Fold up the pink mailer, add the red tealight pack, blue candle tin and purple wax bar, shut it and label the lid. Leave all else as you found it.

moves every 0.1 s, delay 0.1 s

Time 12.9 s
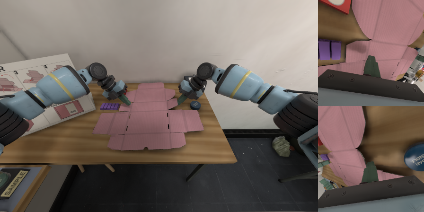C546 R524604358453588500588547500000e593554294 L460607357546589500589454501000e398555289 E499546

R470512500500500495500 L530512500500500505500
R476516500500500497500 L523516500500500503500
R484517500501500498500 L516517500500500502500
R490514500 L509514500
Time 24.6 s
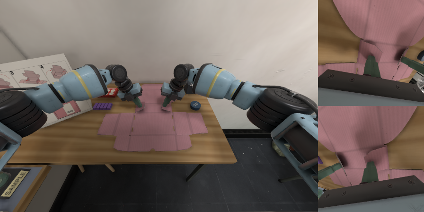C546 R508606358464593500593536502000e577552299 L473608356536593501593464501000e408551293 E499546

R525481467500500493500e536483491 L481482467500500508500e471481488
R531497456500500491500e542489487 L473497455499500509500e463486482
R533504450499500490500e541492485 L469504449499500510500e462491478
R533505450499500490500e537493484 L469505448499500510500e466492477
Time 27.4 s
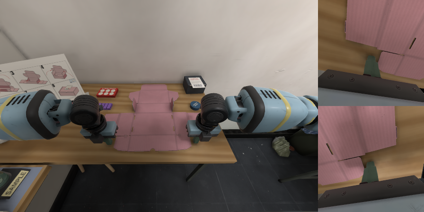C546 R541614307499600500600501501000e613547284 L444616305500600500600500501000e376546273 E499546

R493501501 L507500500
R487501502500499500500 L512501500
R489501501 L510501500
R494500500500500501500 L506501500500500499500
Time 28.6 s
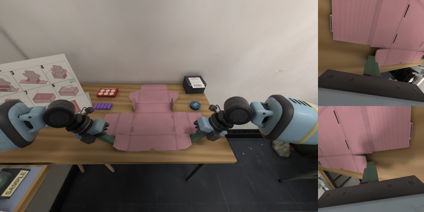C546 R537612308452588500588548501000e627553270 L448613305547588501588453502000e365550258 E499546

hold
hold
R494496499500500496500 L506496501500500503500
R492491499500500491500 L507491500500501508500
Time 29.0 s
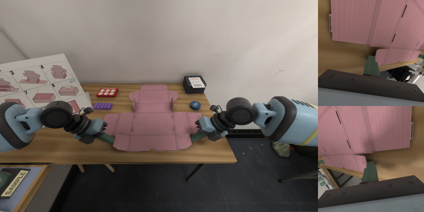C546 R537611308451587500587549501000e628553268 L449613305548588501588452502000e364550256 E499546

R491489500501500489500 L509489500500501511500
R492491500501500488500 L508491500500500513500
R501496500500499487500 L498497500500500514500
R511505500500499486500 L488505500500501514500
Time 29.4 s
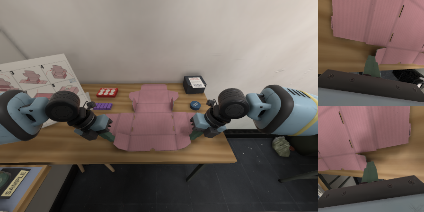C546 R535606308468595500595532501000e623549275 L450608305531595500595469502000e368547263 E499546

R513516500501500485500 L488516500500500514500
R508523499500500487500e487500512 L493522500500500513500
R503517500500500492500 L496516500500500508500
L498505500
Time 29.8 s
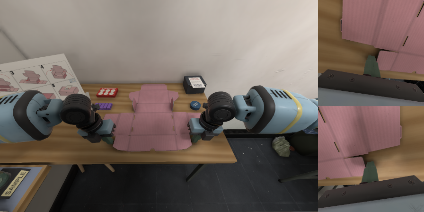C546 R539614308488599500599512502000e617548280 L446615305512599500599488501000e372547269 E499546

hold
hold
R496501500500500496500 L505501501500500505500
R491501501500500494500 L508501501500500507500
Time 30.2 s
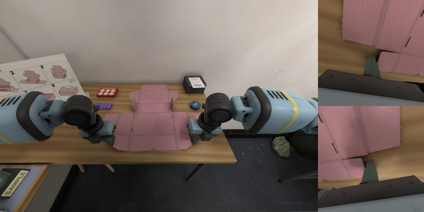C546 R539614308490599500599510502000e616547281 L446616305510600500599490502000e373547269 E499546

R491498501500500507500 L507499501500500493500
R493494500499500523500 L505495500500500477500
R492491498499500530500 L507491499500500470500e472508463
R491490499500500529500 L509489500501500471500e478506467
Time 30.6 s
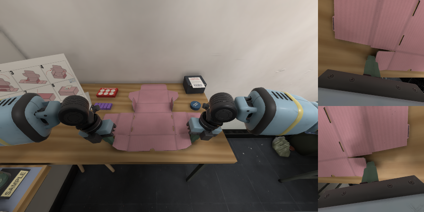C546 R536612308472596500596528501000e619550279 L449614305527596500596473502000e371549267 E499546

R489489500500500522500 L511488501501500478500e487504479
R488490500500500514500 L513490501501500485500
R492494500500500507500 L509494501500500493500
R497498500
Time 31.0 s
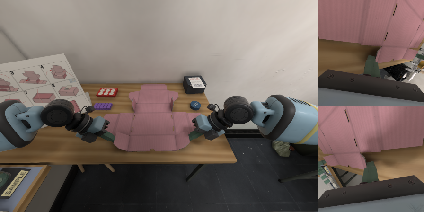C546 R532608308447585500585553502000e627554270 L453610305553585501585447501000e364551257 E499546

hold
hold
R492498500500500497500 L508498500500500503500
R483495499500500493500 L517495499500500506500
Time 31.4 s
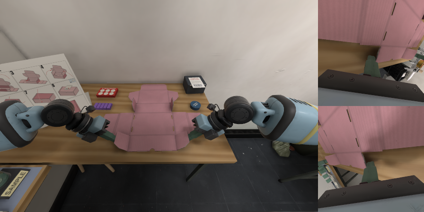C546 R531608308446584500584554501000e627554269 L454609305554584501584446502000e365551257 E499546

R475491499500500491500e475489528 L524492500500500509500
R471490499500500491500e469486531 L528491501500500510500
R469498499500500493500 L532498501500500508500
R469508499500500495500 L532508500500500505500
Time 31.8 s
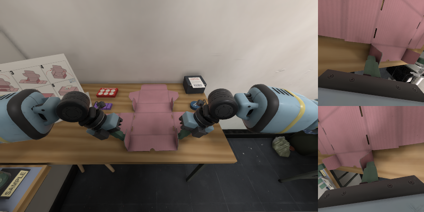C546 R519604307457590500590543501000e617550280 L465606305542591501591458501000e372548268 E499546

R474515500500500496500 L525514500500500503500
R482517499500500497500 L517517500500500503500e516504515
R490515499 L510515500e510502509
R495511500 L505511500
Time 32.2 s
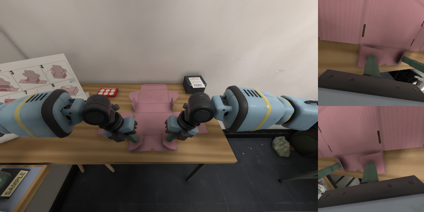C546 R510610307462592499592538501000e605552289 L475612305537593500593463501000e382550278 E499546

R498506500 L502506500
R499504500500499500500 L501504500
hold
R499502500500500500500 L501502500
